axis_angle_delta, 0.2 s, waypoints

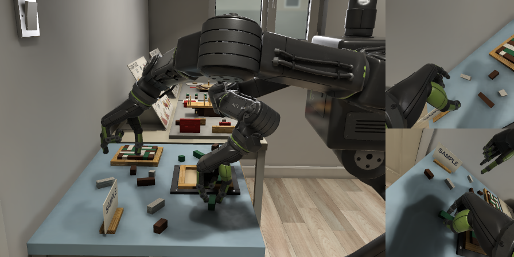R 351 139 22, 0 -1 -100, 100 -3 0, 5, tips 15 33 124, 16 62 125, 7 44 74, -10 40 66, -22 39 59. L 583 101 119, 0 -1 -100, -100 0 0, 44, tips 15 -6 124, 15 -87 125, 6 -44 74, -10 -40 66, -21 -39 59. Base. Camera 318 912 419, 10 -95 -28, -99 -11 1

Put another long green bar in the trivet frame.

right position: 0.0 -0.1 0.5; gripper: 0.0; thumb: 0.0 0.4 -0.1; index: 0.0 -0.4 -0.2; middle: 0.0 0.0 -0.1; ring: 0.0 0.0 -0.1; little: 0.0 0.0 0.0
left position: 0.4 -0.2 -0.4; rotation: 0.64 -0.11 0.76 0.3; thumb: 0.0 0.0 0.0; index: 0.0 0.0 0.0; middle: 0.0 0.0 0.0; ring: 0.0 0.0 0.0; little: 0.1 0.0 -0.1
base: 0.0 0.0 0.0
